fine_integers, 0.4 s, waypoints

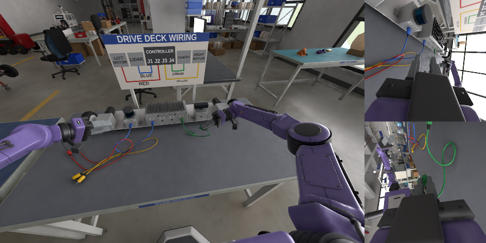R 572 -205 898, -20 92 -34, 28 -28 -92, 11. L 564 259 992, 60 -65 -47, -1 -59 81, 27. Base. Camera 132 -13 1378, 72 -12 -68, -16 -99 0
57159,-20461,89757,-18758,-4118,20,1070,56396,25858,99171,21038,3469,7007,2656,0,0,0

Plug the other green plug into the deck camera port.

62308,-24785,90509,-16710,1886,-2713,0,56379,25853,99180,21040,3470,7012,2656,0,0,-1
